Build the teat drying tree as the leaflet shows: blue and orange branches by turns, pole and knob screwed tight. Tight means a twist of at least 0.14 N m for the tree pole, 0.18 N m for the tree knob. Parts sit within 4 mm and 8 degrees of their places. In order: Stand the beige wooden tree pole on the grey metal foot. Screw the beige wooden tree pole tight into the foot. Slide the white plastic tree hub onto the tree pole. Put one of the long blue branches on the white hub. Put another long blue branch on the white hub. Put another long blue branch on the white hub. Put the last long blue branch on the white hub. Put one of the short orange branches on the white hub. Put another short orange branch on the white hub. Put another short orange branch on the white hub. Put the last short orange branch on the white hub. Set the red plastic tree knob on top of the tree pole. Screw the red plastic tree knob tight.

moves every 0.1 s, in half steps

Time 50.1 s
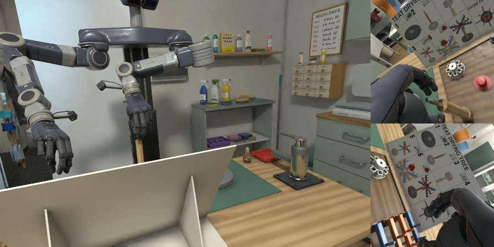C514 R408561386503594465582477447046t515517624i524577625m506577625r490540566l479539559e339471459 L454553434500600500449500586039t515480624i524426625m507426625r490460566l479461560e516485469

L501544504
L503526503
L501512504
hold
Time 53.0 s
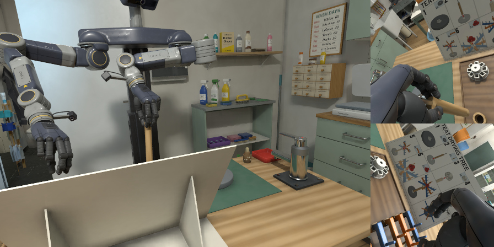C514 R408561386503594465582477447046t515517624i524577625m506577625r490540566l479539560e339471459 L465543434500600500426500567014t517469624i524442624m506437626r490459557l478459552e520481470

L578498508500464500500t499485495i499504499m500511495r499499499l500499499e532470513
L576498507501464499500e534470515
L576498507501466499500e532470516
L576498507500466500500r500498499e532462519
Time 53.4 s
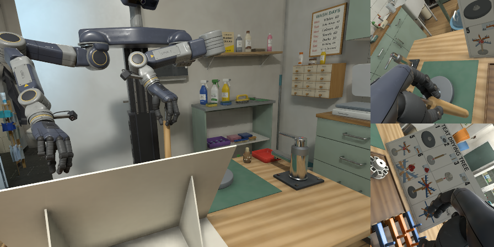C514 R408560386503594465582477447046t515517624i524577625m506577625r490540566l479539560e339470459 L482543435500600500411500545014t516469624i524442625m506437626r490459556l478458551e528474474

L576498507500466500500e534476520
L576496507500464500500e538492522
L576498507500464500500e538504522
L576500507500466500500e528488520
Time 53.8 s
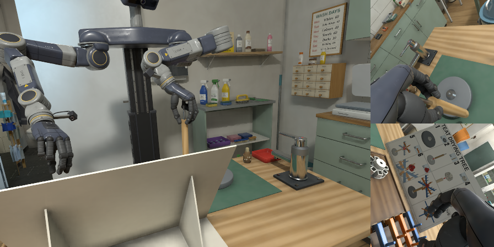C514 R408560386503594465582477447046t515517624i524577625m506577625r490540566l479539560e339471459 L498542436499600500402499519014t516469624i524442625m506437626r490457556l478458551e536471479

L576500507501466499500e522472520
L576498507499466499500e528484523
L571504507500468500500e529502522
L564512505500472500500e521508516
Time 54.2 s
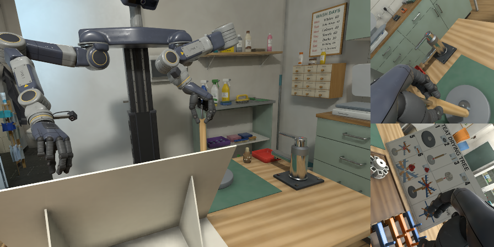C514 R408561386503594465582477447046t515517624i524577625m506577625r490540566l479539560e339471459 L514543437500600500400500494014t516469624i524442625m506437626r490457556l478458551e543468484

L541518505500484500500e514514509
L517520503500494500500t498485495m500512495e501514499
L503514503e496508496
Le497506497
